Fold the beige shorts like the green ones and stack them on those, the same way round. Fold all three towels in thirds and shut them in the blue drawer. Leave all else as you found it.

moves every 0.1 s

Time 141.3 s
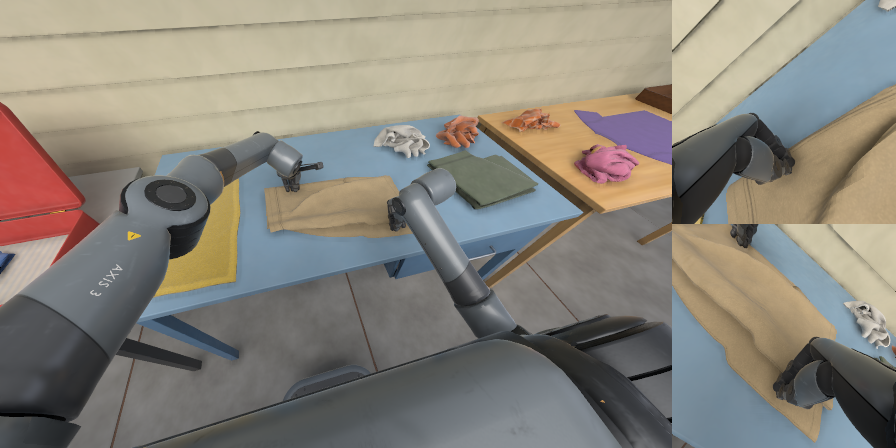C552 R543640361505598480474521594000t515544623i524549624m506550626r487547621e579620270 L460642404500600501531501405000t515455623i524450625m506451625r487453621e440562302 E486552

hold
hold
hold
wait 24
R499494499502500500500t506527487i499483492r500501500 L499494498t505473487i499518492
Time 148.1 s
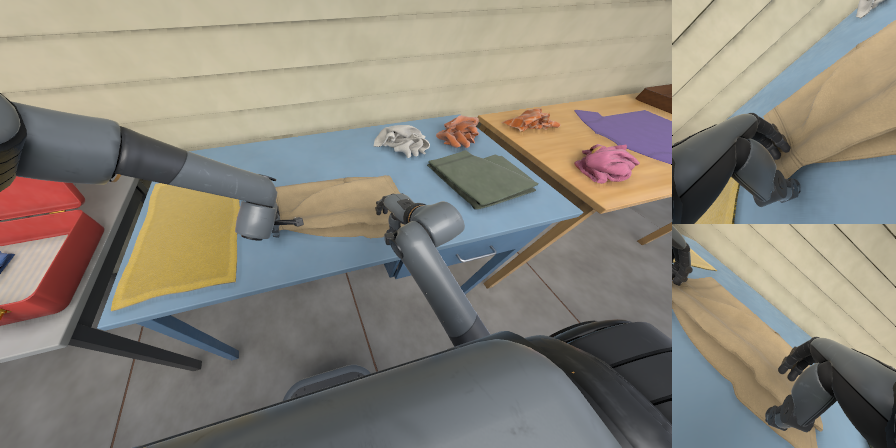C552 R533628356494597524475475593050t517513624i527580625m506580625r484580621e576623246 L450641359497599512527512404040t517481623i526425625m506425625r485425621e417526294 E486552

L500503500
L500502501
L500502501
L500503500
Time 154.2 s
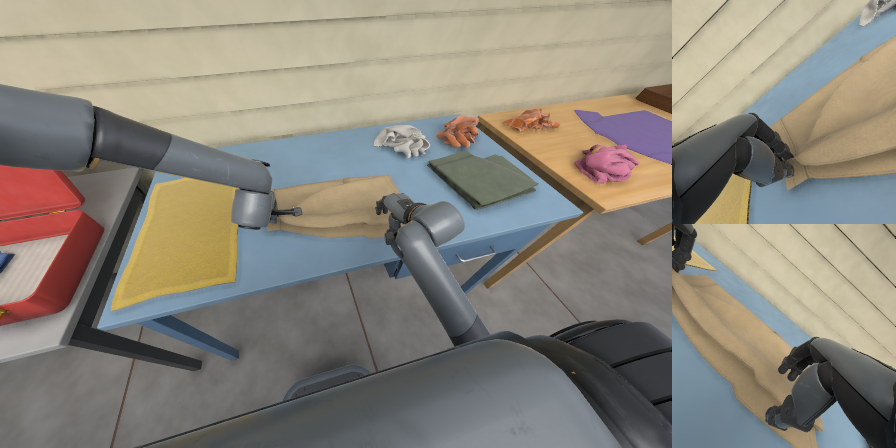C552 R533627356494597524475475593050t517513624i527580625m506580625r484580621e576623247 L450631361497599512527513404000t517459624i524443626m506442625r487451621e415520291 E486552

L499475511
L498476514
L498477516
L498479517
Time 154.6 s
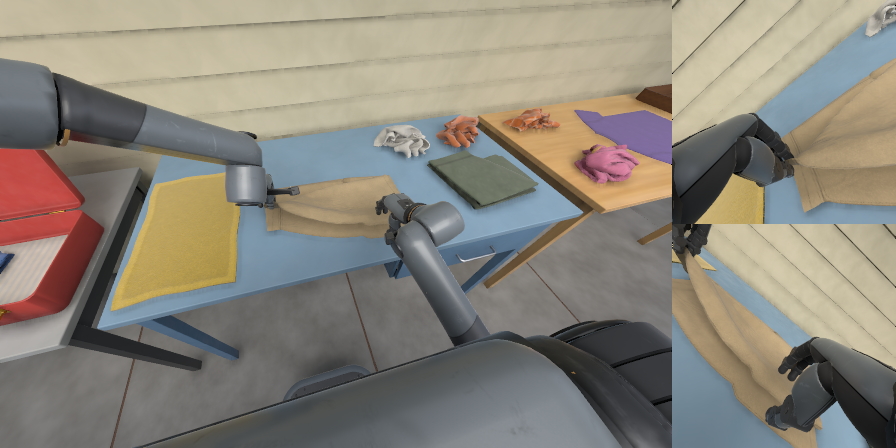C552 R533628356494597524475475593050t517513624i527580625m506580625r484580621e576623247 L449620367497599512527513404000t517459624i524443626m506442625r487451621e415516288 E486552

L498484514
L498489511e502497499
L499494506
hold
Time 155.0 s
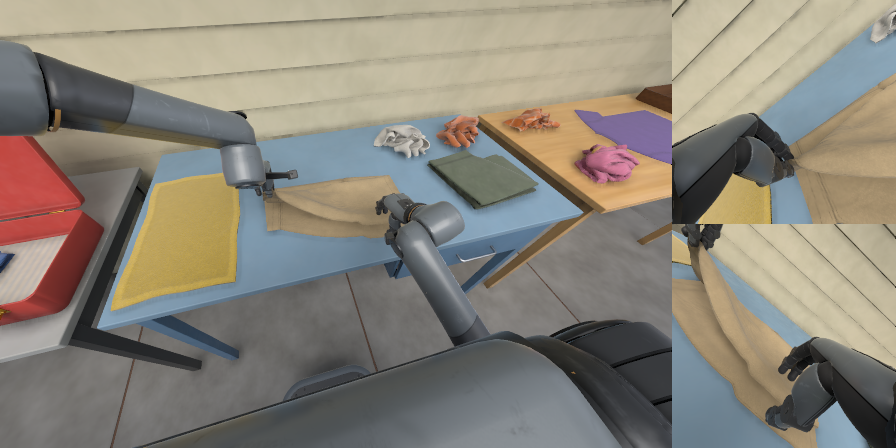C552 R533627356494597524475475593050t517513624i527580625m506580625r484580621e576623247 L449615372497599512527513404000t517459624i524443626m506442625r487451621e415514287 E486552

hold
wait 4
L500501499
hold
L499500500
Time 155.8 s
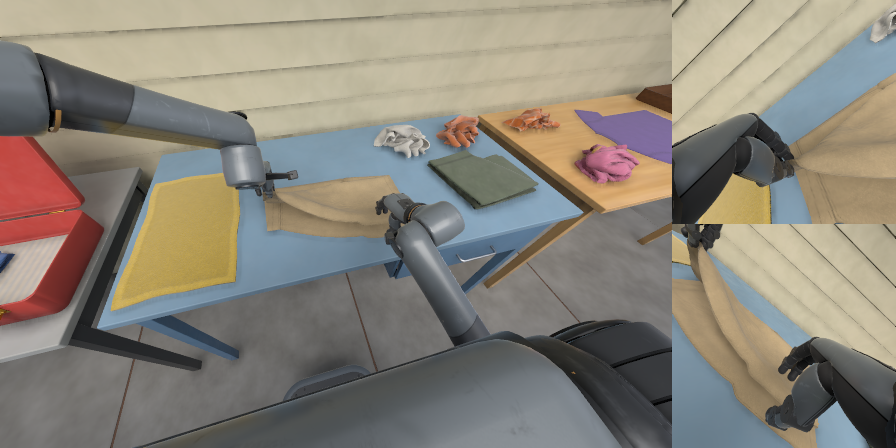C552 R533627356494597524475475593050t517513624i527580625m506580625r484580621e576623247 L449616371497599512527513404000t517459624i524443626m506442625r487451621e415514287 E486552

hold
hold
hold
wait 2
R490501500503500501500
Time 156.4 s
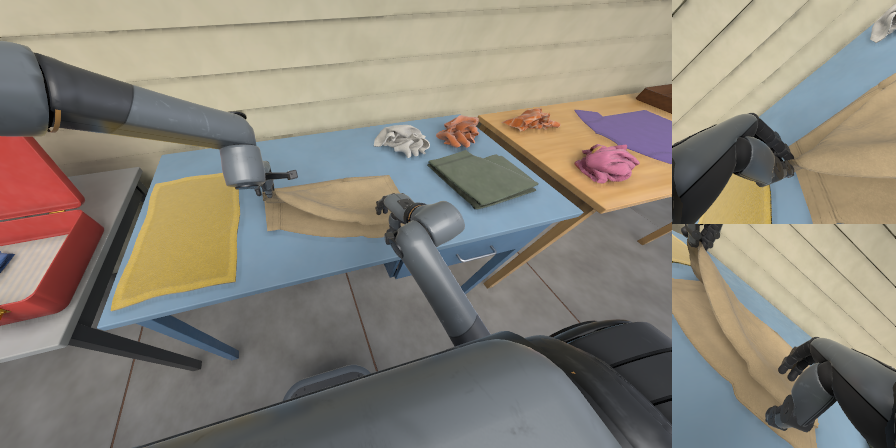C552 R533627356494597525475474593050t517513624i527580625m506580625r484580621e576623247 L449615372497599512527513404000t517459624i524443626m506442625r487451621e415514287 E486552

R480502501505500501500
R469504502507500502500
R460506502509500502500
R456506502509500502500e483505497
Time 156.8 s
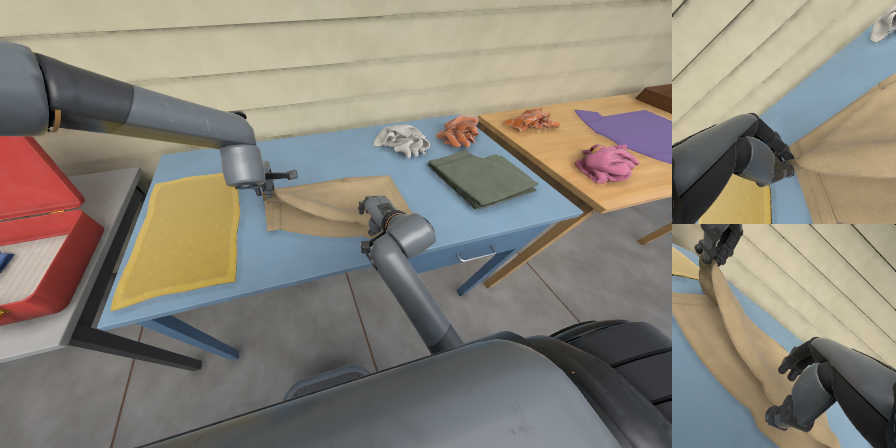C552 R518629357491593536476463590050t517513624i527580625m506580625r484580621e569625244 L449615372497599512527513404000t517459624i524443626m506442625r487451621e415514287 E486552

R456505501509500503500e491503502
R456506500509500503500e495502505
R456506499509499502500e496501508
R456506497508499502500e494502510
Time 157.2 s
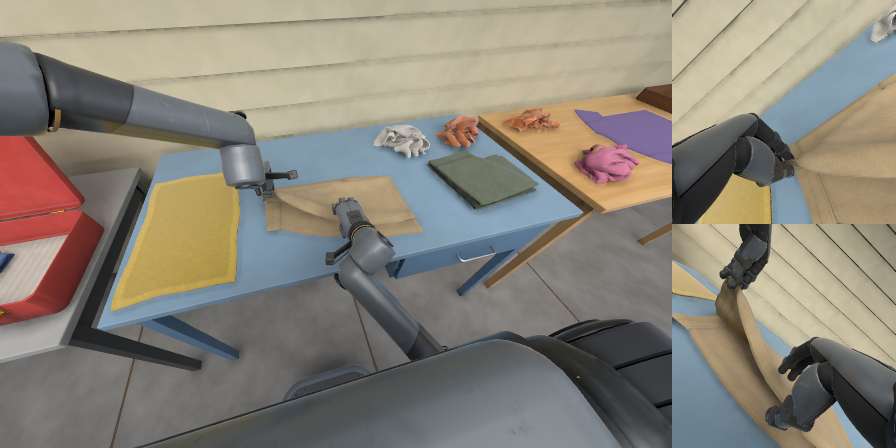C552 R499631357488587548477451584050t517513624i527580625m506580625r484580621e565626247 L449615372497599512527513404000t517459624i524443626m506442625r487451621e415514287 E486552

R456506496507500502500e493502513
R456505496508500503500e493502517
R458505500508499503500e493502521
R467506514506499502500e494500533
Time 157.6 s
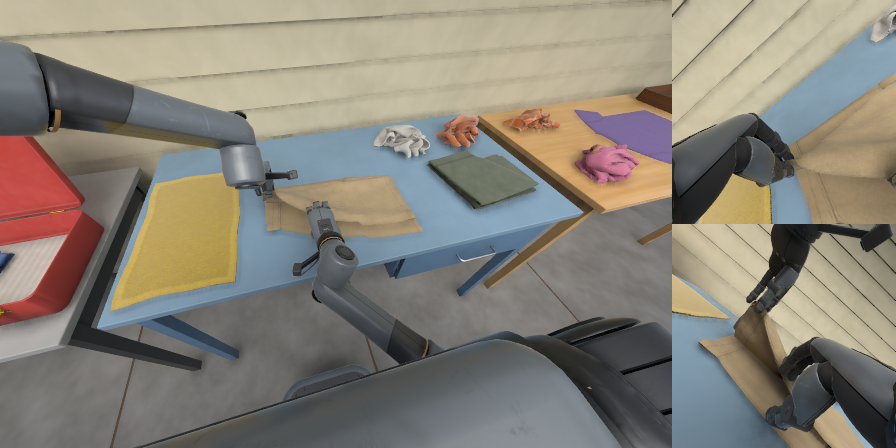C552 R480634357485581557479441578050t517513624i527580625m506580625r484580621e562627254 L449615372497599512527513404000t517459624i524443626m506442625r487451621e415514287 E486552

R478504528504500501500e493498538
R488502530502500501500e492498530
R493501524
R497500512
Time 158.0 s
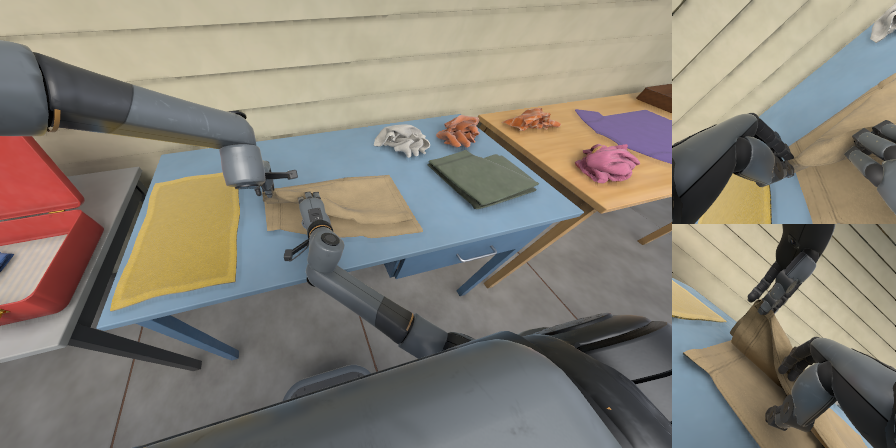C552 R475635368484579559479439576050t517513624i527580625m506580625r484580621e558626267 L449615372497599512527513404000t517459624i524443626m506442625r487451621e415514287 E486552

hold
R501499500
hold
hold
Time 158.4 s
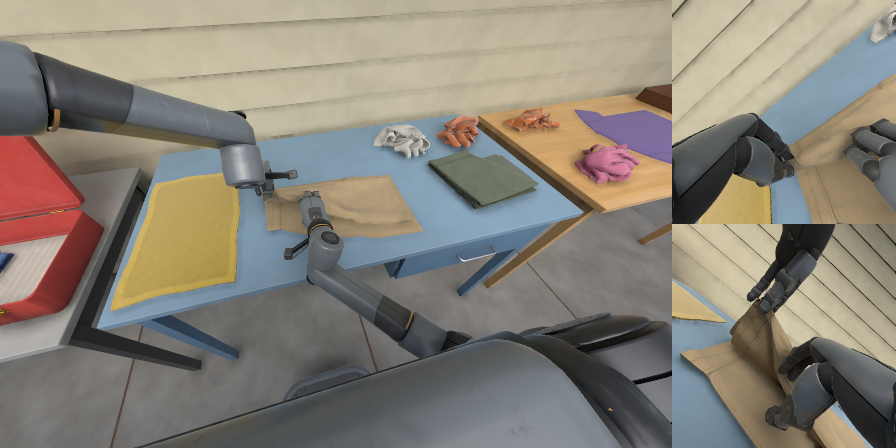C552 R475634369484579559479439576050t517513624i527580625m506580625r484580621e558626268 L449615372497599512527513404000t517459624i524443626m506442625r487451621e415514287 E486552

hold
hold
R500499501501500500500t500495500i500505500m500505500r500505500
R501498504t500489500i501511500m500511500r499511500
R501497505501500500500t500484500i501515500m500516500r499515500
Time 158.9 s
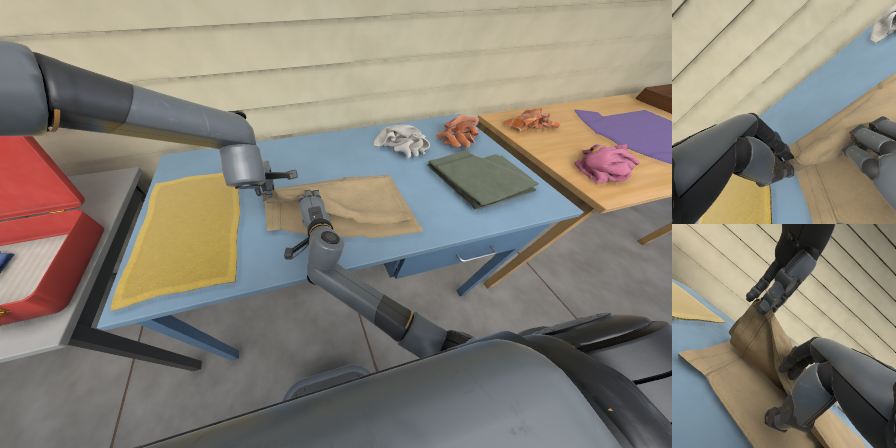C552 R475634370484579560479438576059t517509624i527585625m506584625r484585621e558626268 L449615372497599512527513404000t517459624i524443626m506442625r487451621e415514287 E486552

R501497505501500500500t500483500i501516500m500518500r498517500
R501498505501500500500t500487499i501509500
R501499504501500500500t500488498i501506500
R501500504501500500500t500490497
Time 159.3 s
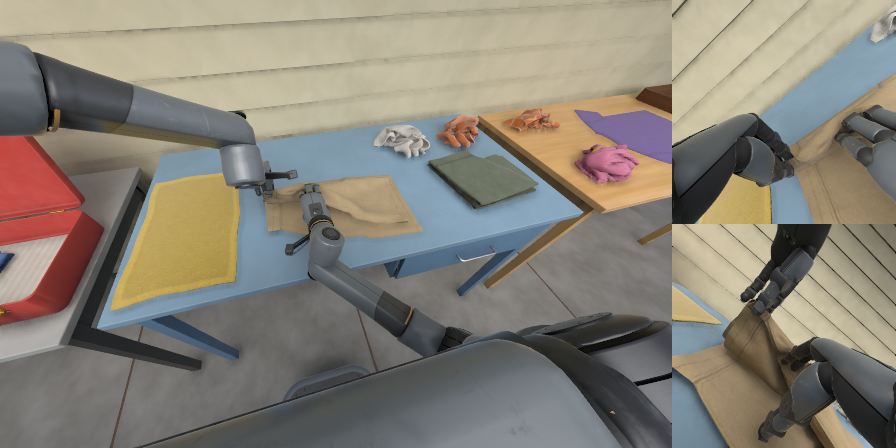C552 R475632372484578561480437575088t518496624i528600625m506602625r483601621e558625270 L449615372497599512527513404000t517459624i524443626m506442625r487451621e415514287 E486552

R501500505501500501500t499491497
R502500505501500501500t499492498
R502499505502500500500t498494498
R502499506
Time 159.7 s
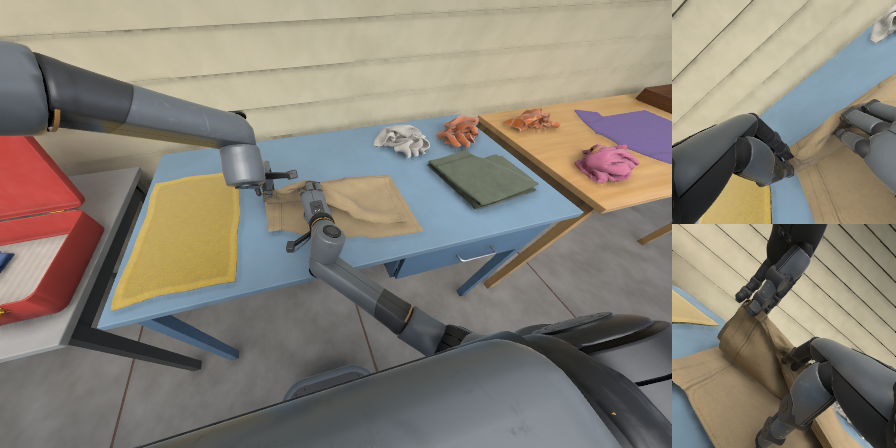C552 R475631374483576562480435574096t518488622i529601625m506602625r483602621e558625271 L449615372497599512527513404000t517459624i524443626m506442625r487451621e415514287 E486552

R501499505t499499500i500499500m500499500r500499500
R501499505501500500500t500513504i500493501m500495500r501494500
R501498505502500500500t500523505i499489502m500493500
R501497505502500501500t500521504i499490501m500494500
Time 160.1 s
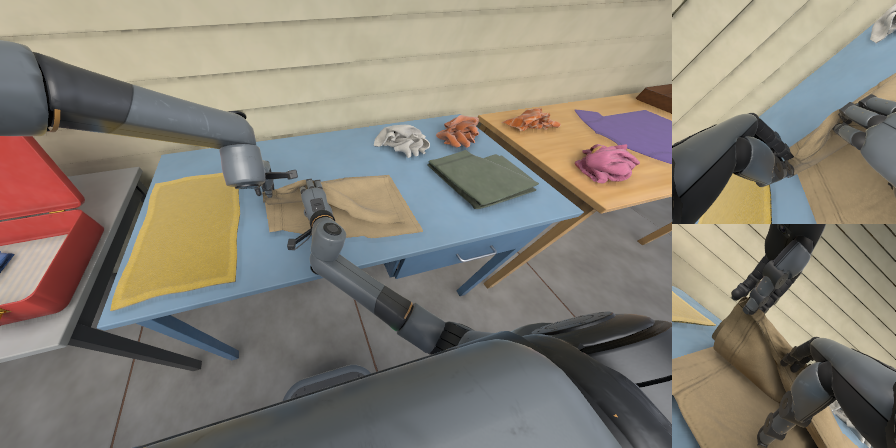C552 R476631376483575564480434573082t517497625i528594626m506597625r483597621e557625272 L449615372497599512527513404000t517459624i524443626m506442625r487451621e415514287 E486552

R501497504t500495499i501507499m500505500r500505500
Ri501511498
R500499501
Ri500504499r500502500
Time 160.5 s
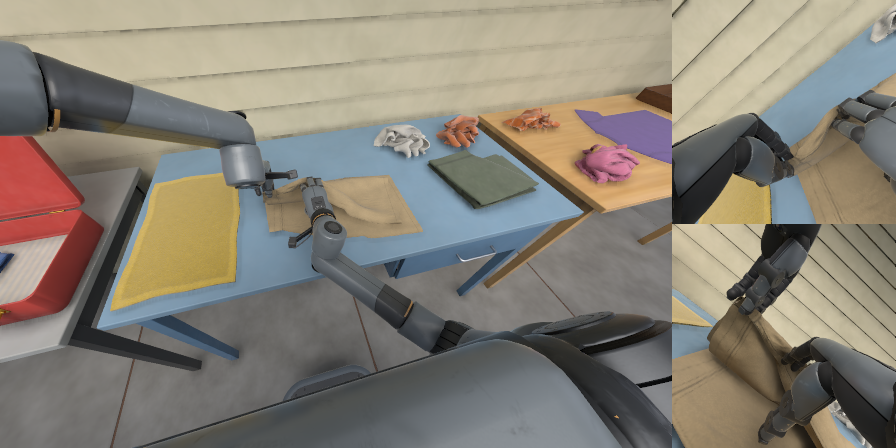C552 R476630377483575564480433572090t517494624i528600625m506602625r483601621e557625272 L449615372497599512527513404000t517459624i524443626m506442625r487451621e415514287 E486552

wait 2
Ri500501500
Ri500501499
R503500500
R507500501
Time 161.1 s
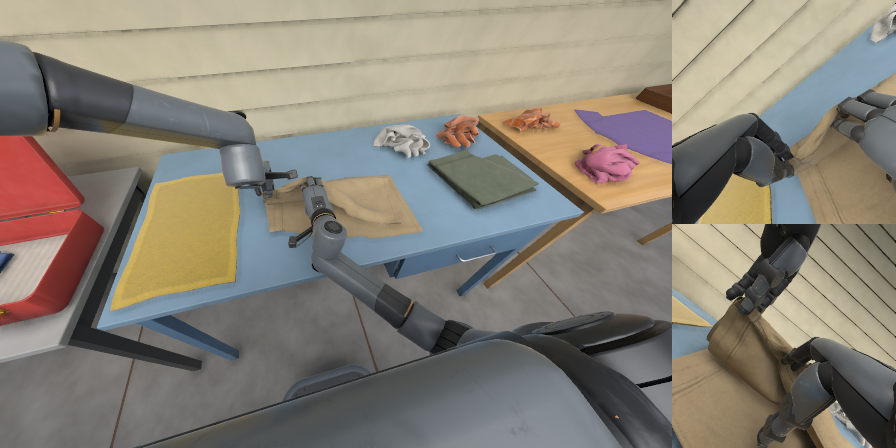C552 R477630377483575564480433572092t517492623i528599626m506602625r482602621e558625272 L449615372497599512527513404000t517459624i524443626m506442625r487451621e415514287 E486552

R513500503i500503499
R520500504
R523500505
R523500504e518497498
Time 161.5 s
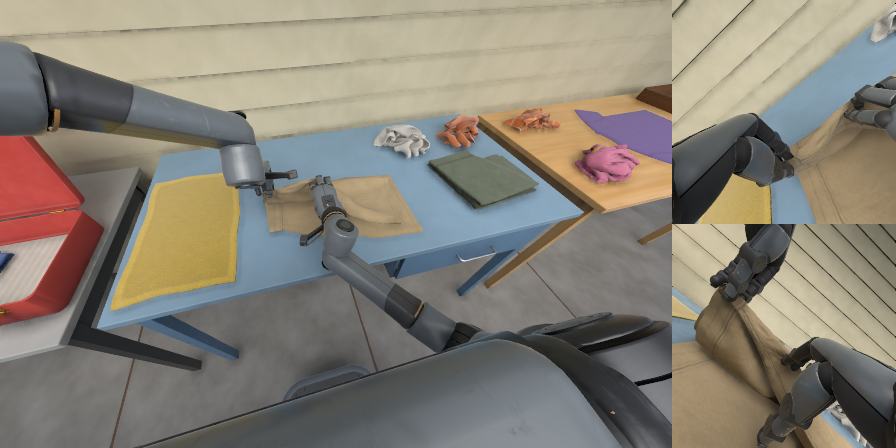C552 R484630379483575564480433572092t517492623i528599626m506602625r482602621e563624271 L449615372497599512527513404000t517459624i524443626m506442625r487451621e415514287 E486552

R523501504
R524500504i500503499
R524500503
R524500502
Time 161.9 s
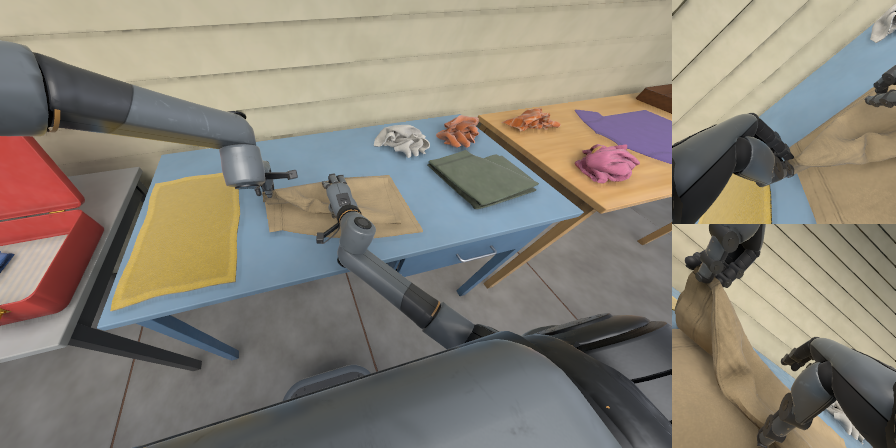C552 R494630381482575564480433572092t517492623i528599626m506602625r482602621e570623269 L449615372497599512527513404000t517459624i524443626m506442625r487451621e415514287 E486552

R523500502
R523500501
R524501500e517495494
R524500499e518494493
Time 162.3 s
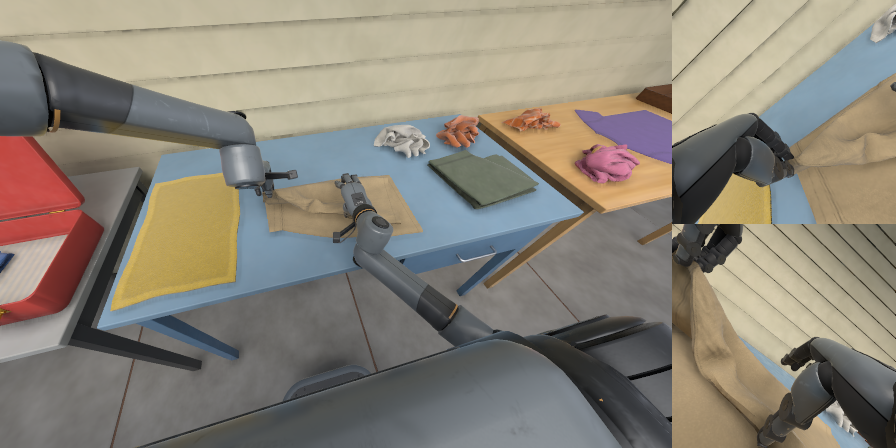C552 R504630381482575564480433572092t517492623i528599626m506602625r482602621e577621267 L449615372497599512527513404000t517459624i524443626m506442625r487451621e415514287 E486552

R524500499e516494492
R523500498e515495491
R524501498e515495491
R523500497e514494490
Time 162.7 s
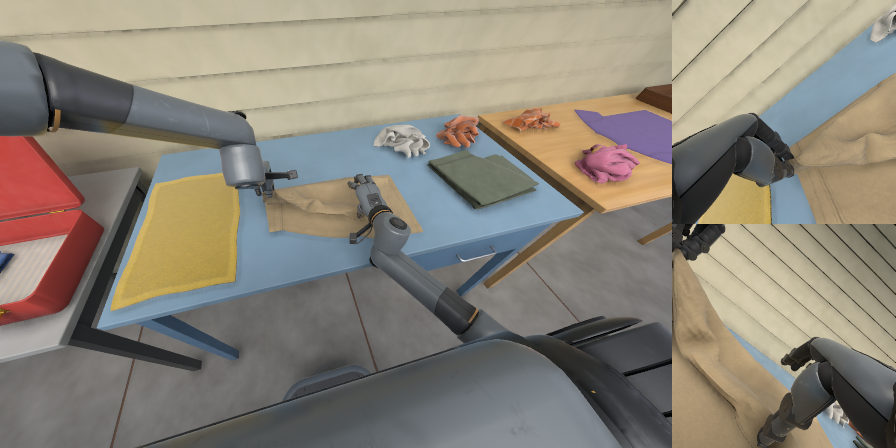C552 R515630381482575564480433572092t517492623i528599626m506602625r482602621e584619263 L449615372497599512527513404000t517459624i524443626m506442625r487451621e415514287 E486552

R523499497e513494489
R523500495e513494488
R521500496e512494489
R516500496e509495492
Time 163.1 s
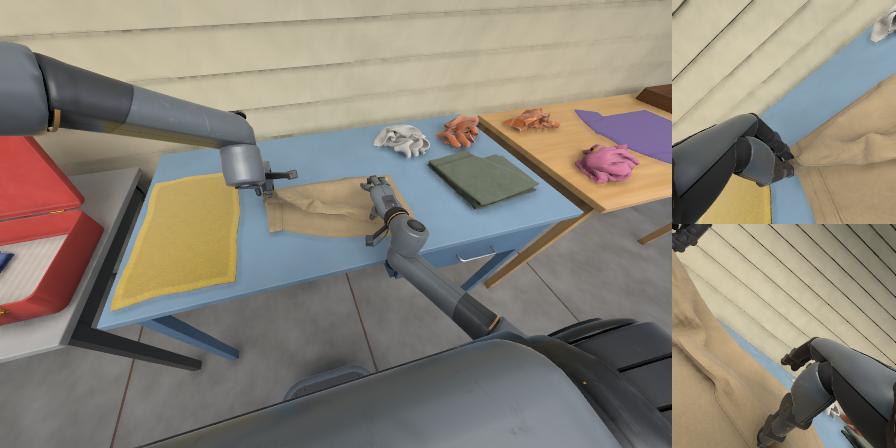C552 R524630379482575564480433572092t517492623i528599626m506602625r482602621e590616259 L449615372497599512527513404000t517459624i524443626m506442625r487451621e415514287 E486552

R509500498e505497495
R504500499e501499498
R501500500e500500499
hold
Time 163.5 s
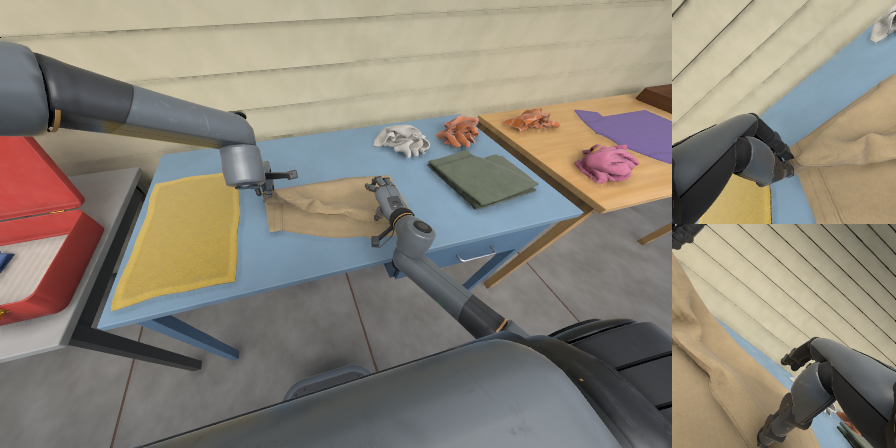C552 R527631379482575564480433572092t517492623i528599626m506602625r482602621e591615257 L449615372497599512527513404000t517459624i524443626m506442625r487451621e415514287 E486552

hold
R502495500498498499500t500506500i500498499m500495500r500495500
R504489500495496498500t500512500i499492499m500490500r501489500
R506485500492493497500t500512500m500489500r501488500
